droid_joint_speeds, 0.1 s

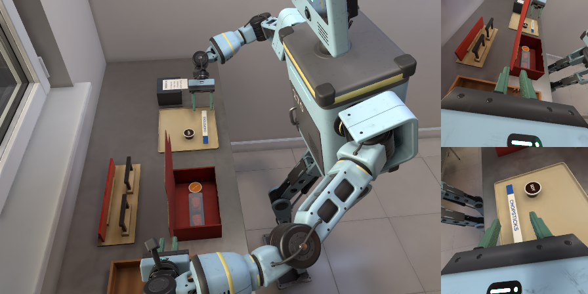R joints 23 73 -28 95 -56 62 -91, 382 -366 867, 10 76 -64, 99 -14 0, 62. L joints 82 38 -47 40 116 -101 -94, 579 319 1008, -9 -86 -50, -100 10 1, 22. Torso joints 476. Base. Camera 530 770 1841, -13 -67 -73, -98 20 0

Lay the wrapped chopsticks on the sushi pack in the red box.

[0.01, -0.11, -0.05, -0.01, -0.08, -0.06, -0.01, 0.44, 0.00, 0.00, 0.00, 0.01, 0.00, 0.00, 0.01, 0.80, 0.000, 0.000, 0.000, 0.00]
